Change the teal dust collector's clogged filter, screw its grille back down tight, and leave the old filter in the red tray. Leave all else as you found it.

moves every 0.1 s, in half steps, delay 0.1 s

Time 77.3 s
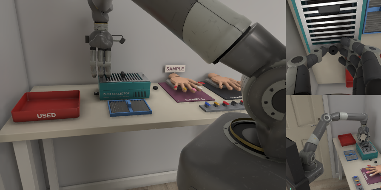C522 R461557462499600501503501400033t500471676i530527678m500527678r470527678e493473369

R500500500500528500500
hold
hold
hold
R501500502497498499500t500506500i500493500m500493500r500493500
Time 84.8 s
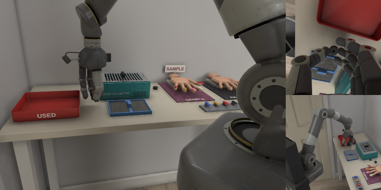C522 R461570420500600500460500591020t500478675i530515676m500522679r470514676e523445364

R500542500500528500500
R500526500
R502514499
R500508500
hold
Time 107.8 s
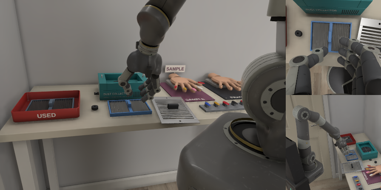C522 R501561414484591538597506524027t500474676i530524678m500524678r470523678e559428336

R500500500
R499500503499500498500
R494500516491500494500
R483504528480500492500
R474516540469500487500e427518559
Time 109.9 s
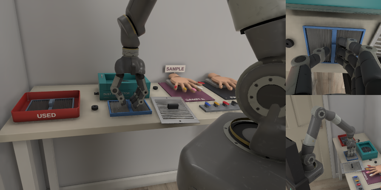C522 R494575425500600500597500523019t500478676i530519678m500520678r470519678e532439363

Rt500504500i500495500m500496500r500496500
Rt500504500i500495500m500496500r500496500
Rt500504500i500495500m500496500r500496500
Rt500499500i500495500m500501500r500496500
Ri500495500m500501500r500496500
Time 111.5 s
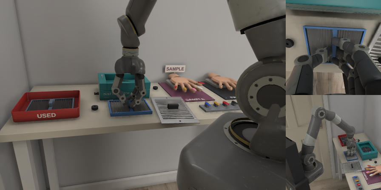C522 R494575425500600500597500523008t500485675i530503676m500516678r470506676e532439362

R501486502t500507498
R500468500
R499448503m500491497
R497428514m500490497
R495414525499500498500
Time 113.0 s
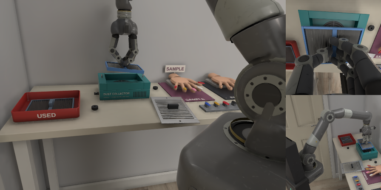C522 R485545466501600499597499523007t500486675i530499676m500517679r470503676e526451379

R498518508
R498506501
hold
hold
hold
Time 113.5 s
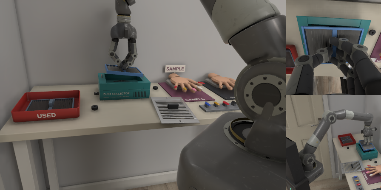C522 R485549468501600500597499523007t500486675i530499676m500517679r470503676e525454382

R499504498502500499500
R496508498502500496500
R493508497501500494500
R496508501
R498510501
R500512500
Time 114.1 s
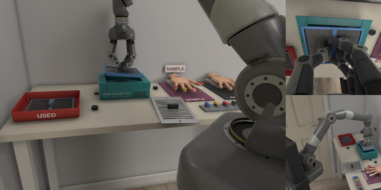C522 R484550468503600501597496523007t500486675i530499676m500517679r470503676e523455382

R499512498m500488495
R500510500
R500510500
R500508500
R500506500
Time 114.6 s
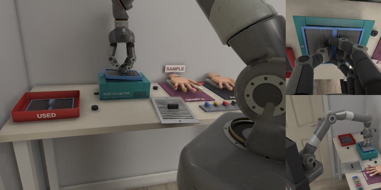C522 R484554468503600501597496523007t500486675i530499676m500516679r470503676e523456383

R503506501
R506506501
R506504501
R503506501
R502508499501500497500
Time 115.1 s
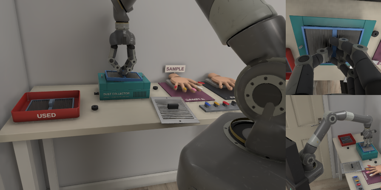C522 R485556468503600501597497523007t500486675i530499676m500516679r470503676e523456383

R500508500
R499508498502500496500
R497510499501500494500
R497510499501500494500
R497510499503500493500
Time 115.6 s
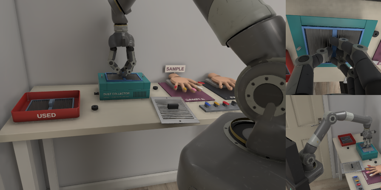C522 R484558468507600501597493523007t500486675i530499676m500516678r470503676e521457383

R496510498503500493500
R497510499
R500510500
R503510501
R500510500
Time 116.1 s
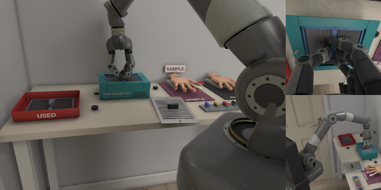C522 R484561468511599503597489523007t500486675i530499676m500516678r470503676e518459383

R500510500
R500508500
R500504500
R500502500
hold
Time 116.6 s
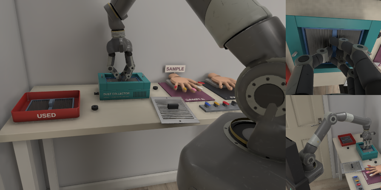C522 R484563468511599503597489523007t500486675i530499676m500516678r470503676e518459383

hold
Rt500504499m500491497
R500500500499498498500t500501500m500497499
R500500500500500500500t500499500i500501500m500501500r500501500
R500500500500502500500t500498500i500503500m500502500r500503500
Rt500496500i500504500m500503500r500504500
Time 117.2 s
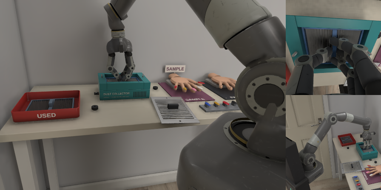C522 R484563468511599503597489523010t500485675i530500676m500518679r470503676e518460384

R500498500t500495500i500506501m500504500r500506501
R499490498t500486500i500519501m500510499r500517501e508496502
R501476497500498500500i500520502m500506499r500517501
R510452493501488502500t500494501i500517502m500502500r500514501
R521434481499476503500m500499500
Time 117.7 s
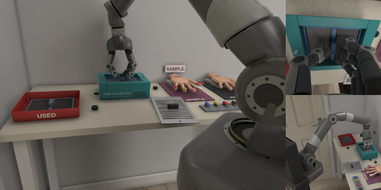C522 R484558467510599503596489527030t500473675i530520677m500526678r470521677e521456382

R542436459498464501500
R561452444498456501500t500501500i500502500
R570468436499452503500m500499500
R575478432499452503500
R574486431498452501500
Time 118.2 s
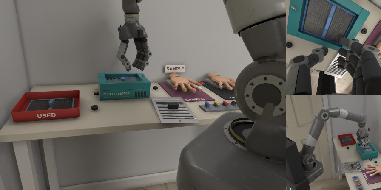C522 R499546454506600507580491560027t500474676i530524678m500524678r470523678e534442370

R574492431498452501500
R574500431500454500500
R576504430500454500500
R576510430500452500500
R575516432502452499500
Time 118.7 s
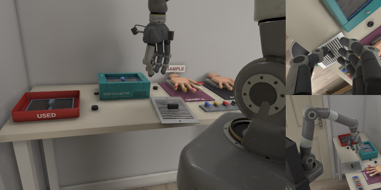C522 R522546433501600510540491591027t500474676i530524678m500524678r470524678e555430347

R573524434502454499500
R569532434502454499500
R562546441503452498500
R554556451503456498500
R535552469502466499500
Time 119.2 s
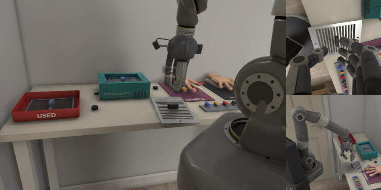C522 R539555418497599513500487599027t500474676i530524678m500524678r470524678e564428334

R515540487502478499500
R505522497501490497500
R502506499
R500500500500500500500
hold
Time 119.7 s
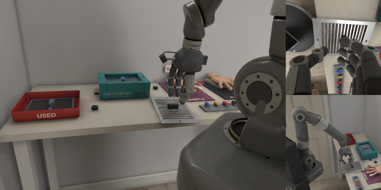C522 R542562415496599513486486598027t500474676i530524678m500524678r470524678e565428335

hold
R496502515496500498500
R491506533492500498500
R484524552486500497500
R484540562482502495500
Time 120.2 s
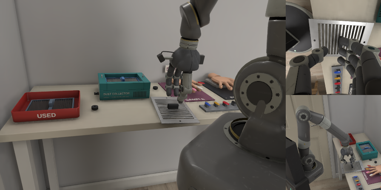C522 R540565421497600507486493599027t500474676i530524678m500524678r470524678e559429345

R489548544487502495500
R495546518493500497500
R500532500
R500520500
R500508500
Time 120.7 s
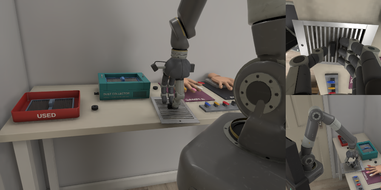C522 R539575427500600500486500599027t500474676i530524678m500524678r470524678e551434360

hold
hold
R501502497t500505500i500495500m500495500r500496500
R501504497
Rt500505500m500494500r500496500
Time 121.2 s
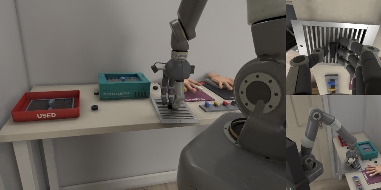C522 R539576427500600500486500599023t500476676i530522678m500522678r470522678e551434361

Rt500505500i500495500m500494500r500496500
Rt500505500i500495500m500495500r500496500
Rt500505500m500494500r500496500
Rt500501500i500495500m500498500r500496500
Ri500495500m500499499r500496500
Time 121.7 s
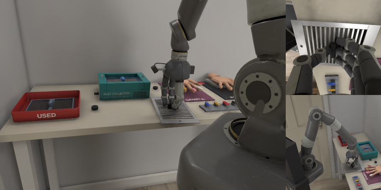C522 R539576427500600500486500599011t500481676i530515678m500516679r470516678e551434361

Rt500499499i500495500r500496500
Ri500495500r500495500
Ri500495500
Rr500495500
Rt500501500i500499500r500500499
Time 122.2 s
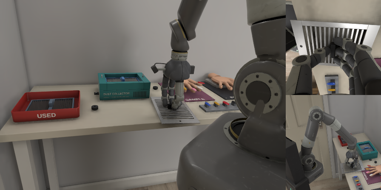C522 R539576427500600500486500599013t500479676i530509679m500515678r470510678e551434361

Rt500506498i500499499m500498499r500499499
Rt500510497i500497498m500496499r500497499
Rt500512495i500495497m500494498r500495498
Rt500511496
Rt500507498i500497499m500495499r500496499
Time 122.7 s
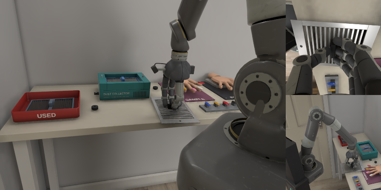C522 R539576427500600500486500599010t500482675i530508677m500515678r470510678e551434361

Rr500497499
R500498500i500499500
R500494500t500507497
R500486500
R500472500i500498500m500494498r500496499
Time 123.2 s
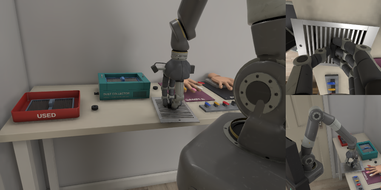C522 R539575427500600500486500599010t500482675i530507677m500515678r470510678e551433360

R500458500
R500440500t500507497m500493497
R500428500500504500500t500508497i500497499m500492497r500495498
R494420506500514500500t500510497m500491497r500494498
R485418513499526498500t500510496r500494497
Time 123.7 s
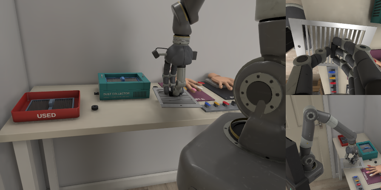C522 R538558427500600501491499600009t500482675i530506678m500515678r470509678e557430349

R461428529499540498500
R441442545498550501500t500510496
R429458555498554501500
R425470560500554500500
R422480560500554500500
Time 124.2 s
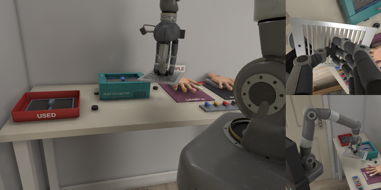C522 R522543439500600500537500593009t500483675i530506678m500515678r470509678e551432354

R420488561500554500500
R420494561500554500500m500490496r500495498
R420496561503554501500
R422502563503554501500
R422510560501554502500
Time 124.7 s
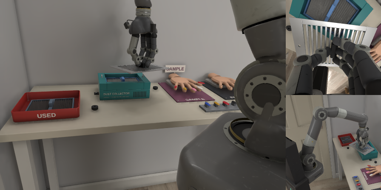C522 R500541456501600500579500562009t500483675i530506678m500515678r470509678e535442369

R424522559501554502500
R432530553503552501500
R454532536503540501500
R477528520501526502500
R494516509501512502500
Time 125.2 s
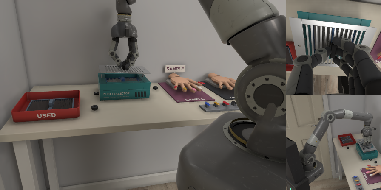C522 R485549468500600499597500524009t500483675i530506678m500515678r470509678e521454380

hold
hold
hold
R502500499503498501500
R502504499505492497500
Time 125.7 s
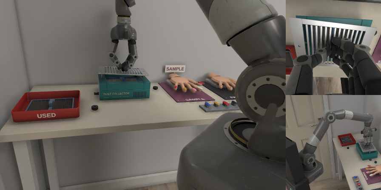C522 R485550468500600500597500523009t500483675i530506678m500515678r470509678e521455380

R500506500507488496500
R500508500505490497500
R502506499
R502506499
R500508500
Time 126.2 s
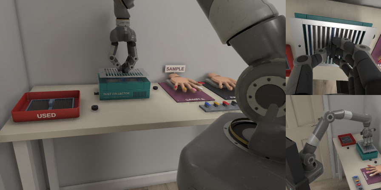C522 R485552468502600504595497530009t500483675i530506678m500515678r470509678e521454379

R500508500
R500508500i500499499m500489495
R500508500
R500508500
R502508499
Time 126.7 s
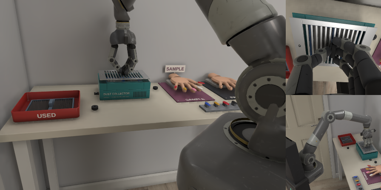C522 R485555468502600504595496530009t500483675i530506677m500515678r470509678e520455379

R502508499
R500508500
R500508500
R500506500
hold
